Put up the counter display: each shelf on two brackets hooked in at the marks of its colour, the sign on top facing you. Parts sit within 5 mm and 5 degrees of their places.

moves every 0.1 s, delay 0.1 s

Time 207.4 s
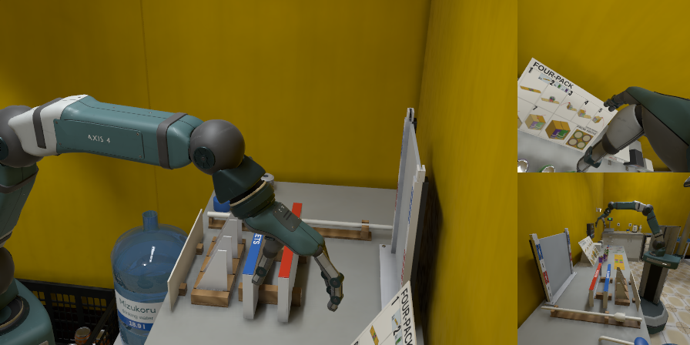C527 R510643433500600499592500461096t515488623i521606624m504606625e402603477

hold
B500500504
B498500516
B497500533
R500500501 B495500549
B494500560
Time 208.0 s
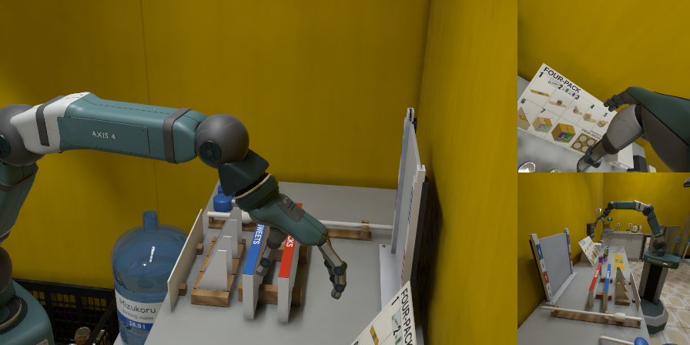C527 R512643443500600499594500466096t515488623i521606624m504606625e402603479

R500500501 B493500568
B493500573
B493499574
R500500501 B494499569
B494500561
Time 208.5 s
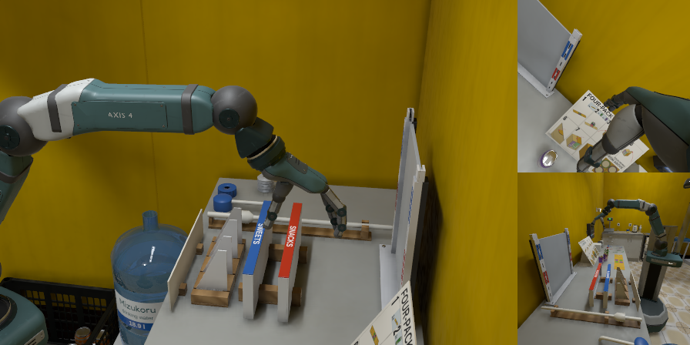C527 R515643481500600499600500491096t515488623i521606624m504606625e399603488

R500500500 B495500549
B496500536
R500500499 B498500520
hold
R501500499
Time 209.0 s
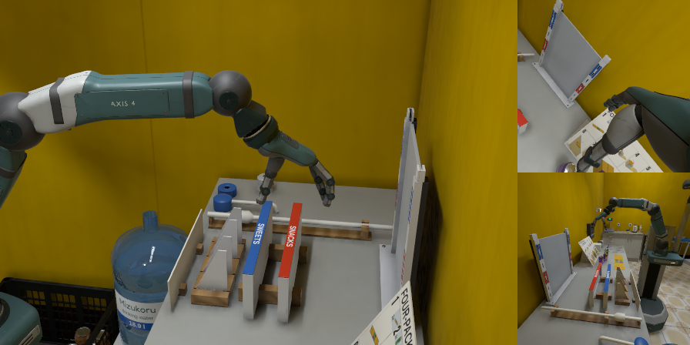C527 R513643501500600499600500505096t515488623i521606624m504606625e396603493

hold
hold
hold
R495507509498495501500t500505501i500495501m500494500
R490514519495490502500t500512501i500488501m500488500
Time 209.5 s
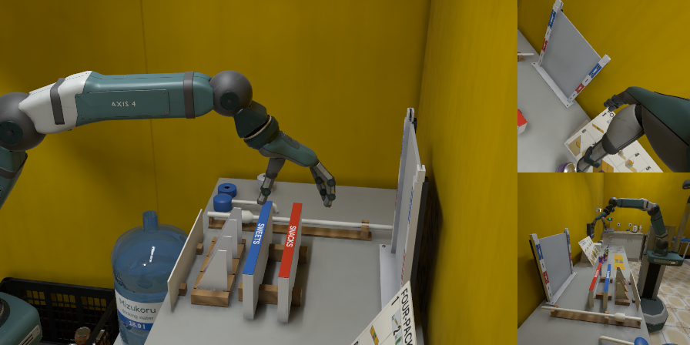C527 R513643501500600499600500505096t515488623i521605624m504606625e396603493

R484522531492484504500t500513501i500486501m500488500
R481527538491479504500t500512500i500489500m500488500
R478532544490476505500t500512500i500489500m500488500
R475535548489474505500t500512500i500489500m500488500
R474536550489472505500t500513500i500489500m500488500
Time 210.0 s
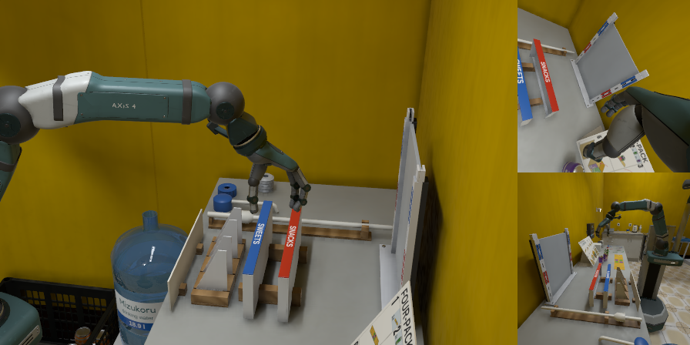C527 R503657518496598482592510539064t515507624i521586626m504587625e393601497

R474535551489471504500t500511500i500489500m500488500
R473535551490471504500t500510500i500488500m500488500
R473536551490472503500t500509500i500494500m500493500
R473536551491472503500t500502500i500494500m500495500
R473535551491473503500t500503500m500497500
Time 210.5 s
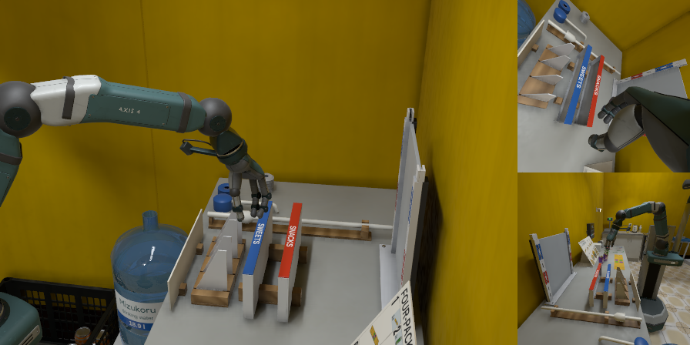C527 R490676542505593463560527576032t515523625i521570626m504570625e392602504

R472534551492473502500t500503499i500496499
R472535550493474502500t501516496i500490497m500495498
R475533544494477501500t500505499i500496499m500498499
R480531535495482501500t501512497i500493498m500495498
R486528522497489501500t499493502i500506502m500502501
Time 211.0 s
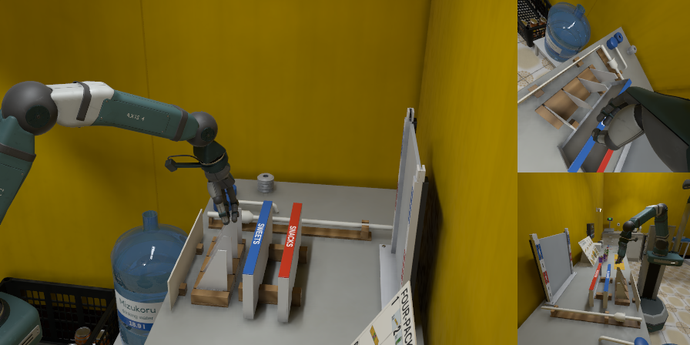C527 R477693566521588456520540590016t516533623i521562624m504566624e394605515

R491524511
R495514504500499500500
Ri500502500
R499500501
hold
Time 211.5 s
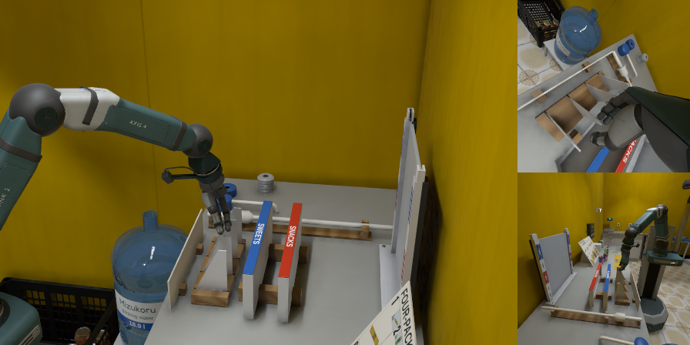C527 R474701570524587456513542590026t515526624i521567625m504567625e396608519

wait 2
R502508503
R503516505
R503521506
R502521505
R501521503
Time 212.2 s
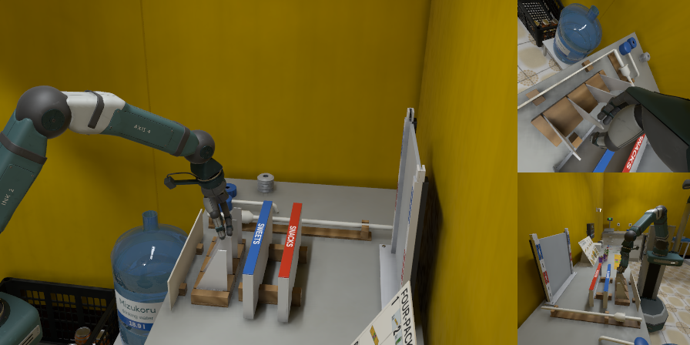C527 R475707572523587456513541590026t515526624i521567625m504567625e398610521

R501520503500500500500
R500520502
R500520502
R500520502
R500517502
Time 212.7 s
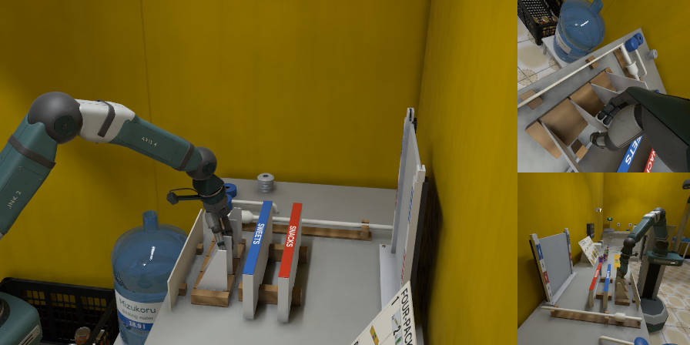C527 R475718573523587457513541590026t515526624i521567625m504567625e402614525

R500510501
R500503501
hold
hold
Rt501509500i500493500m500492500
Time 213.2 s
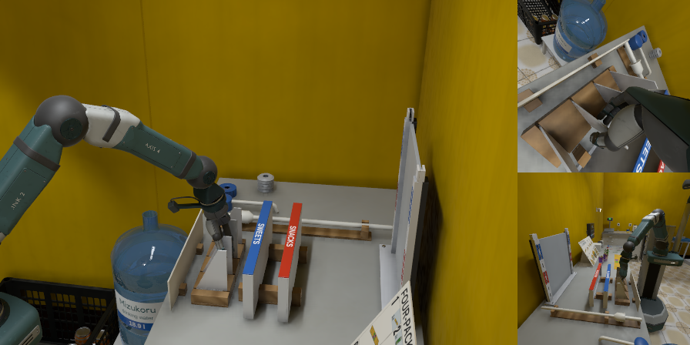C527 R476723574523587457513541590026t515526624i521567625m504567625e404616526

Rt501512500i500480493m500481491
Rt501510500i500480493m501481491
Ri499482491m501482489
Rt500505499i498482489m501484487
Rt500509498m500484487
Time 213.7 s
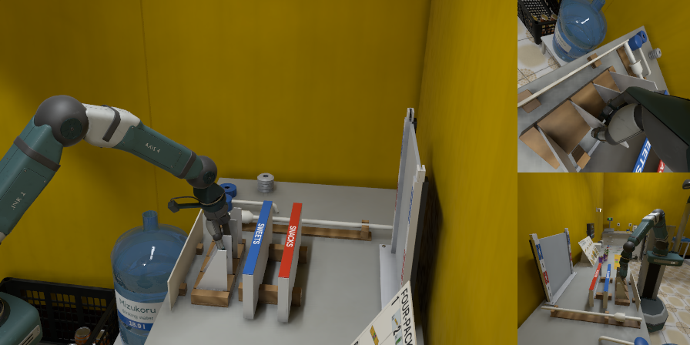C527 R476723574523587457513541590002t516533625i522551621m505550618e404616526

Rt500514497i498485491m500486489
Rt501520495i499487492m500489491
Rt502524493m500489492
Rt502526492
hold
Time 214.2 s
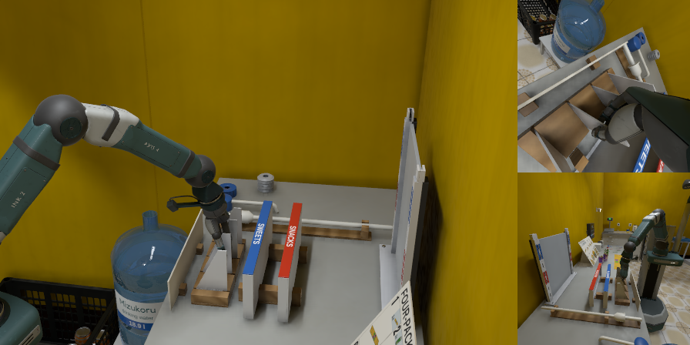C527 R475722576524587458513540591000t516536625i520549619m505548615e403616526

hold
R501499492501500498500
R501497492503500495500
R501495492505500492500
R502494493506500491500
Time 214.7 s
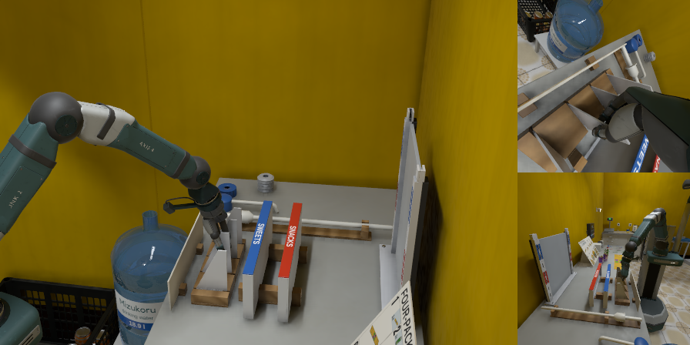C527 R475722576529588461515536592000t515537625i520549619m505549616e402614525

R502493494506499491500
R502491496505499491500
R502488497504499493500
R501484497503500496500
R501481498502500498500t498503498
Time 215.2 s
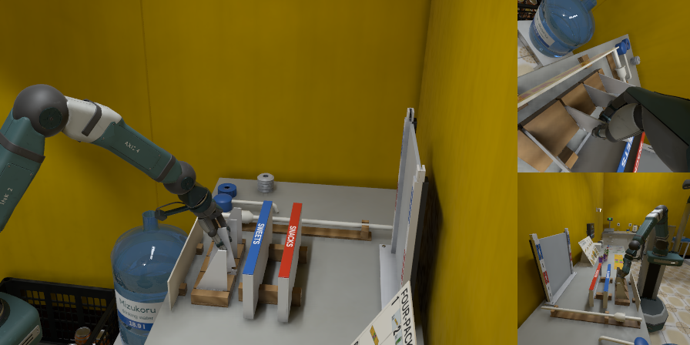C527 R475717575542586471518524595000t515536626i520548619m505548616e397609521

R501477499501500498500t499505496
R501473499501499497500t499508494
R500468499501498496500t500516491i500494496m500494495
R500459498501497495500t502523491m500495497
R502451497501497493500t502528491i500497498m500496498
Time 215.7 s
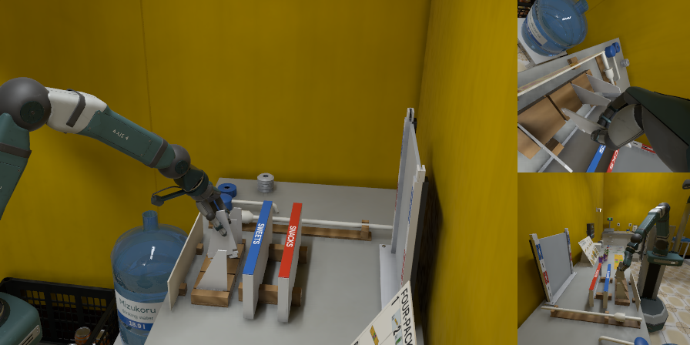C527 R476703575548584473518521596000t515530624i520541615m505542611e391604516

R505448495501496491500
R510451493501496489500
R522464486502497485500
R534478478502498480500
R542491474500498476500i500494496
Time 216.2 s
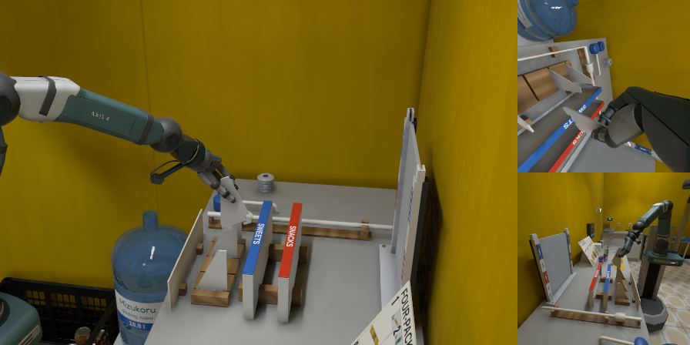C527 R483679571566572479515514598000t515532625i520544616m505544613e381598508

R545498472499499475500
R547501472498500474500
R547502471497501474500t501525491
R547502471496502474500
R547502472495503474500
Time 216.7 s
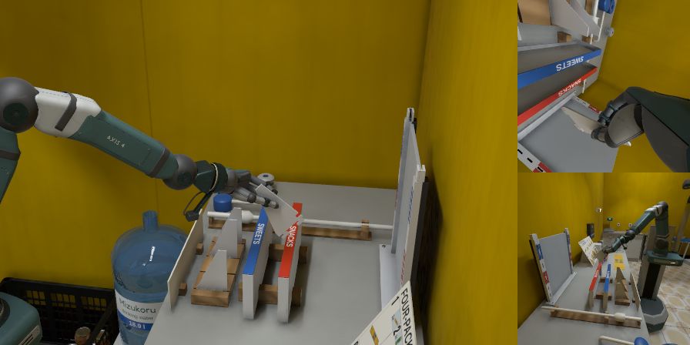C527 R508677557591536479520509598000t515532625i520544616m505544613e389601508

R548503472493504474500
R548505472493505475500
R548509473493506477500
R547514473493506480500
R545520474494507482500
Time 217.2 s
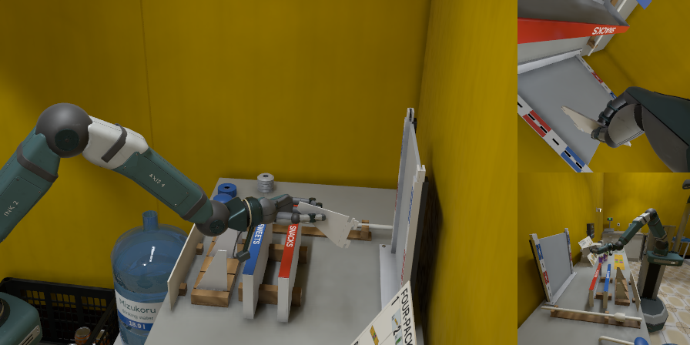C527 R533678543595492470531509595000t515532625i520544616m505544613e410614510

R542523476495506485500
R532526482496505489500
R520527489497503494500
R509526496
R504522499
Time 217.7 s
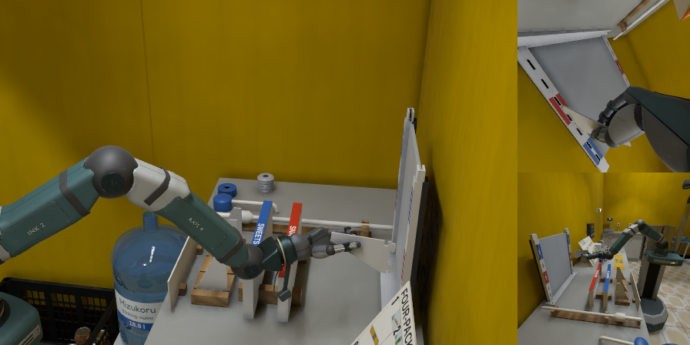C527 R549689533589471463541509591000t515532625i520544616m505544613e428635510

R502514499500500499500
hold
hold
hold
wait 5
R500499501503499499500
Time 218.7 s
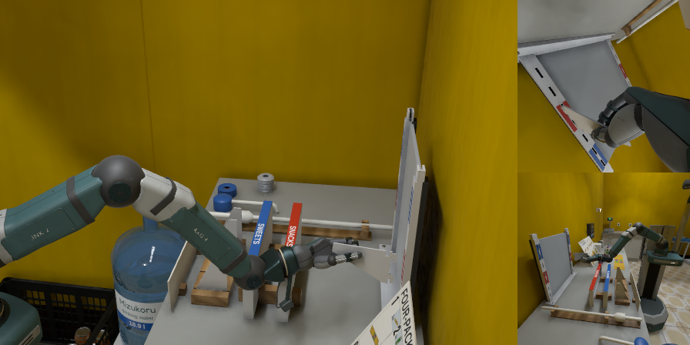C527 R550694533588471463541509591000t515532625i520544616m505544613e431640511

R501498501506499499500
R504498501506499499500
R507498500504499499500
R506500501502500499500
R504500501
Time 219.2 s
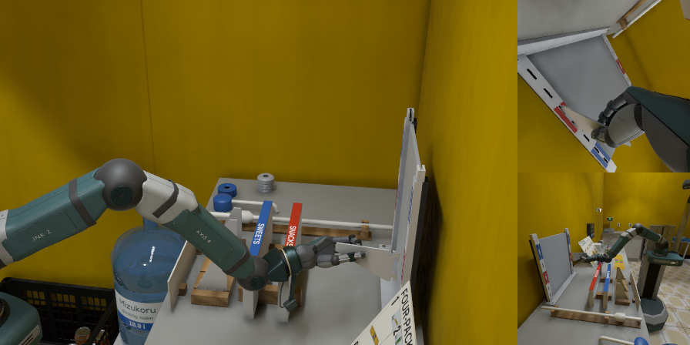C527 R552694533588472462540501592000t515532625i520544616m505544613e432642511

R502500501
R502499500
R502499500
R502499500
R504499500
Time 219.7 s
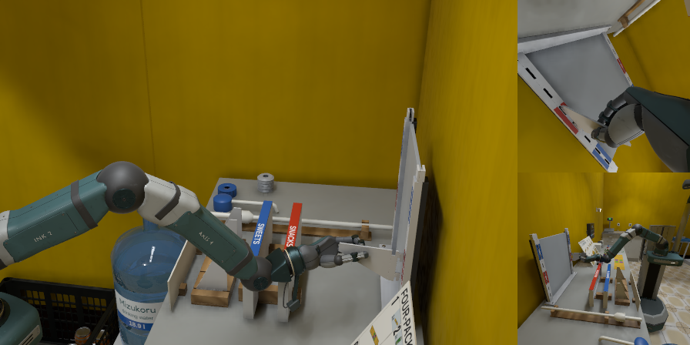C527 R553694533588472462540500592000t515532625i520544616m505544613e432643511

R506500500
R505500500
hold
hold
hold
hold
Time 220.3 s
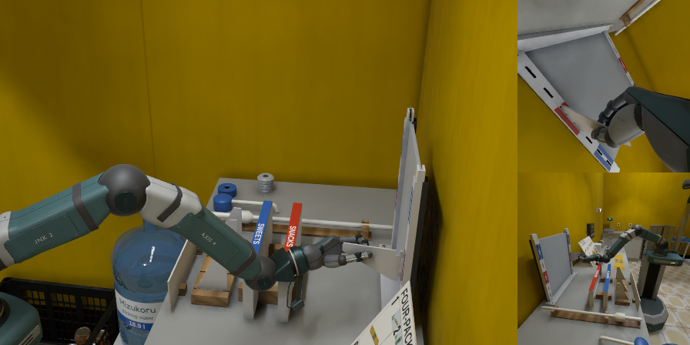C527 R555694533588472462540501592000t515532625i520544616m505544613e433645511

hold
R499499500
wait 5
R501500499
R502500499
R502500499
hold
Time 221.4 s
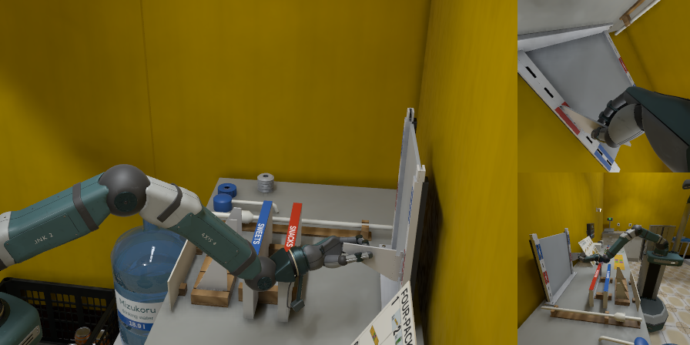C527 R556694533588472461540500592000t515532625i520544616m505544613e433645511

hold
R500501500500500501500
R500503500500500502500
R501506499500500504500
R501507499501500504500
R500507498501500504500
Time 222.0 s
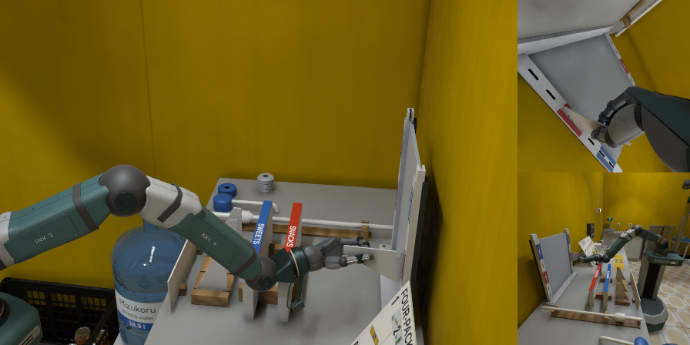C527 R556695533589475461540502592000t515532625i520544616m505544613e433645511

R499507498500500504500
R498507498500500503500
R499507499500500503500
R499507499
hold
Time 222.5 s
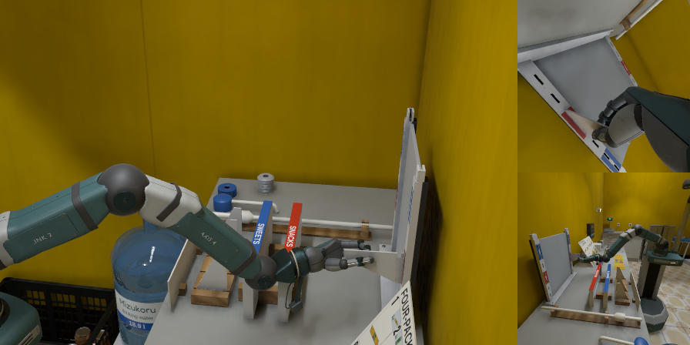C527 R556697532590479461540503592000t513532624i520544616m505544614e433644511

hold
R499508499
R499510499
R498511499
R498512499
hold
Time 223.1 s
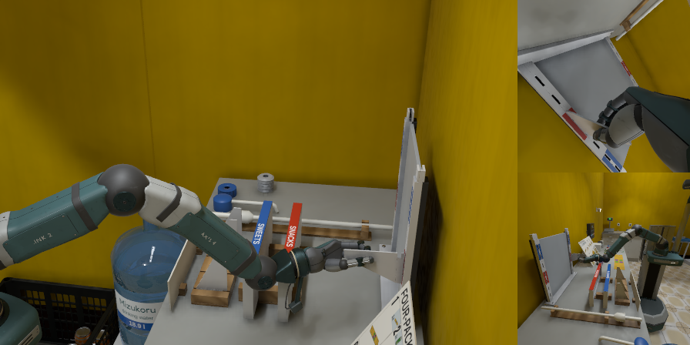C527 R556697532590480461540503592000t511532624i520545616m505545614e433645511

hold
hold
R499510499
R499511499
R499513499500500501500
R499513499
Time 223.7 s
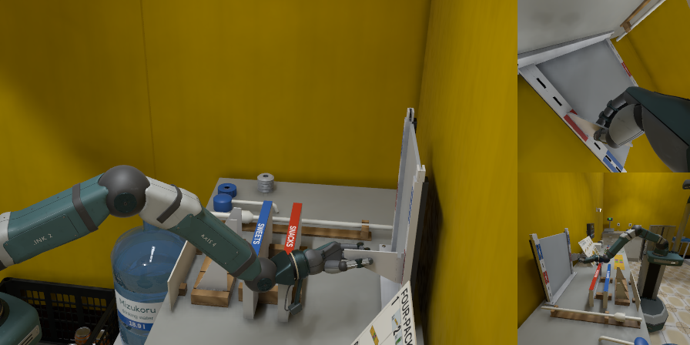C527 R556699532590480461540503592000t510533624i520545616m505545614e434645511

hold
hold
R500511499
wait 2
R500505500500500501500
R500500500500500500500
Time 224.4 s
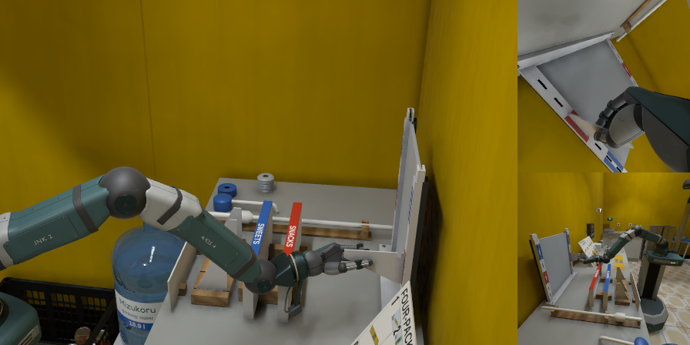C527 R556699532590480461540502592000t510533624i521545616m505545615e434646511

R500498500
R499498499
R497499500
R495500500
R492501500
